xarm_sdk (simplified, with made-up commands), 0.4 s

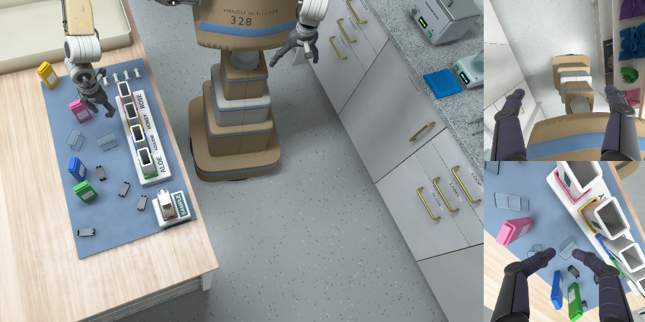R 304 -561 164, 0 0 -100, 49 87 0, 25, tips 0 -22 145, 0 20 145. L 271 85 310, 0 0 -100, 0 -100 0, 126, tips 0 75 146, 0 -74 147. Base. Camera 993 -308 1269, -38 15 -91, 17 98 10
right.set_servo_cartesian([304.4, -560.6, 164.3, 179.9, 0.0, 150.6])
right.set_gripper_position(171)
right.move_thumb(0.0, -21.9, 144.6)
right.move_index(0.0, 20.1, 145.0)
left.set_servo_cartesian([270.5, 84.9, 310.4, -179.9, 0.2, 0.0])
left.set_gripper_position(850)
left.move_thumb(0.0, 74.6, 146.0)
left.move_index(0.0, -74.0, 146.6)
base.move(0.0, 0.0, 0.0)

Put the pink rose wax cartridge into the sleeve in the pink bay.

right.set_servo_cartesian([254.6, -627.8, 159.3, 180.2, 0.2, 126.5])
right.set_gripper_position(236)
right.move_thumb(0.0, -26.2, 145.6)
right.move_index(0.0, 25.6, 146.3)
left.set_servo_cartesian([270.5, 84.8, 310.4, -179.9, 0.1, 0.0])
